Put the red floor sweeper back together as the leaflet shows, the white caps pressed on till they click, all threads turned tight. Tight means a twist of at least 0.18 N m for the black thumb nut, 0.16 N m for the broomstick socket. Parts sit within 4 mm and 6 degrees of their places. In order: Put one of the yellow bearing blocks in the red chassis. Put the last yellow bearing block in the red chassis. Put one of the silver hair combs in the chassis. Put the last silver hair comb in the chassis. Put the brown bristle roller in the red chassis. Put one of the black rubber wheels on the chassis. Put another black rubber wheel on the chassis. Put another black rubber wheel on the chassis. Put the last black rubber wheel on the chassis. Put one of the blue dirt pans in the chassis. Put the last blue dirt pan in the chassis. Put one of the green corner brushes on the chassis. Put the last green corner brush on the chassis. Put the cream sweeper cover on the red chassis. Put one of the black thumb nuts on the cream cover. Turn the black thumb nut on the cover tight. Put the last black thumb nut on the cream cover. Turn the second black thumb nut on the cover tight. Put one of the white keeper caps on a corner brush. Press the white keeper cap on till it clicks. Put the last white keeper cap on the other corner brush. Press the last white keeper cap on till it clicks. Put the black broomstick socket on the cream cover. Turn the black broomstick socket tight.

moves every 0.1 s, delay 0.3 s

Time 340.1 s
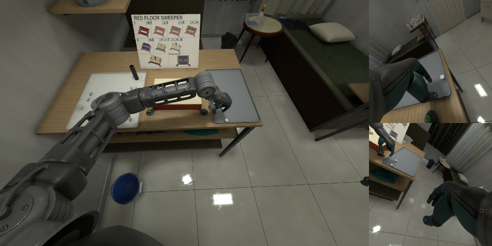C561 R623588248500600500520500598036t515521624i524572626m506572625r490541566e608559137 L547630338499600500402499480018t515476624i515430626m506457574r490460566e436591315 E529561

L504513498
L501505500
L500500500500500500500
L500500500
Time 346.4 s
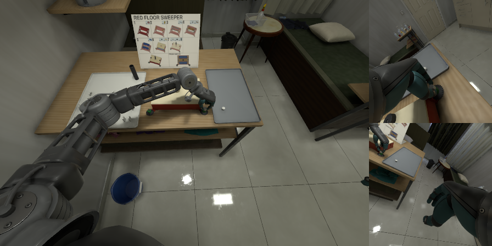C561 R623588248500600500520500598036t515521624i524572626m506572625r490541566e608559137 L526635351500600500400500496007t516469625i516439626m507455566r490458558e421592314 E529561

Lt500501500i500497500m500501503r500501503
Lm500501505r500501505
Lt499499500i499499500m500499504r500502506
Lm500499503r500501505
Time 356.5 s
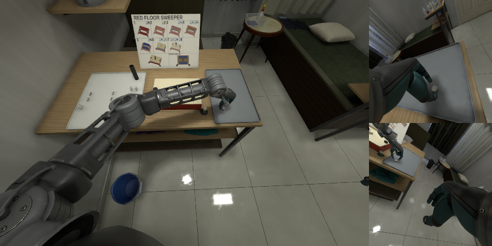C561 R623588248500600500520500598036t515521624i524572626m506572625r490541566e608559137 L553637356500600500415500447018t515476625i515430626m506456574r490460566e447591313 E529561

L500508500
L500504501
hold
L500500500
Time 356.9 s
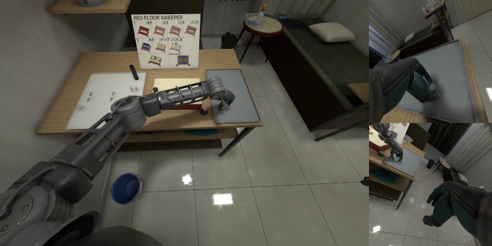C561 R623588248500600500520500598036t515521624i524572626m506572625r490541566e608559137 L554642356500600500415500447018t515476625i515430626m506456574r490460566e447593312 E529561

Lt501496500i500505500
Lt500494500i500507500
Li500507500
Lt500495500i500507500
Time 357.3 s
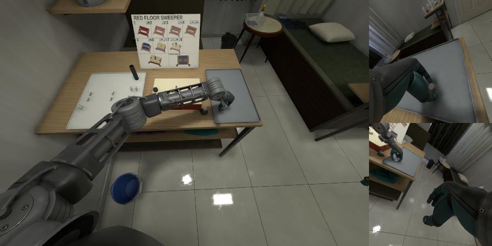C561 R623588248500600500520500598036t515521624i524572626m506572625r490541566e608559137 L554642356500600500415500447017t515476625i515431626m506456574r490460566e447593312 E529561

Lt500495500i500507500
Lt500495500i501507500
Lt500496499i501506498
Lt501491497i502511496m500500497r500500498
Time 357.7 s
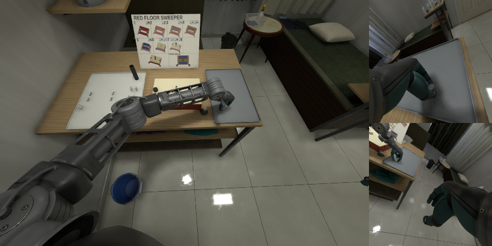C561 R623588248500600500520500598036t515521624i524572626m506572625r490541566e608559137 L554642356500600500415500447006t515469625i515439627m506456574r490460566e447593312 E529561

Lt501485495i502515494r500500497
Lm500500497r500500497
Lt502483495i503515495m500500497r500500497
Lt502484495m500500497r500500497
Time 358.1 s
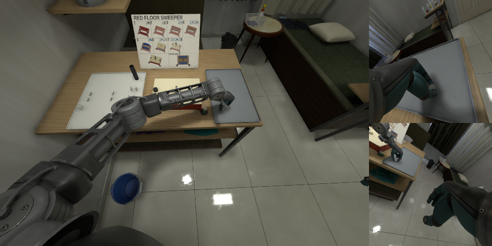C561 R623588248500600500520500598036t515521624i524572626m506572625r490541566e608559137 L554642356500600500415500447005t515469625i516442626m506456572r490460564e447593312 E529561

Lt502488496i502511496m500500497r500500497
Lt501493498i500507498m500500497r500500497
L500493500m500500497r500499497
L499483500m500500497
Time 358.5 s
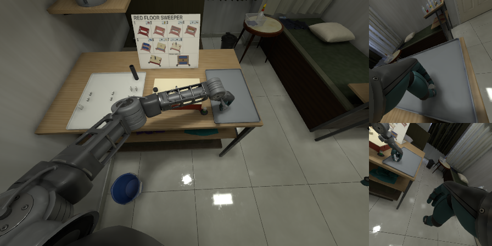C561 R623588248500600500520500598036t515521624i524572626m506572625r490541566e608559137 L554642356500600500415500447005t515468624i516441626m506456568r490460560e447593312 E529561

L493472500500497500500r500498499
L483467500499493500500
L468471499499487500500e469489509
L454478498500481501500t501492498i501509497e458491508
